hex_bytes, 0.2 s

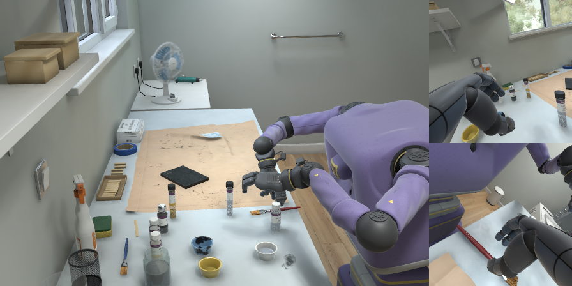R 213 778 1475, 1 100 0, 25 0 -97, 37, tips 17 14 105, 26 67 107, 7 67 107. L 114 632 1261, -39 79 48, 92 38 11, 44, tips 17 -10 106, 26 -70 107, 7 -70 107. Camera 828, 0 35 94, 100 1 0

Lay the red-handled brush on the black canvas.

8008008008008008008DA8008008008008008008008008007C57C47C08C07DB60377F800800800800800800800800800
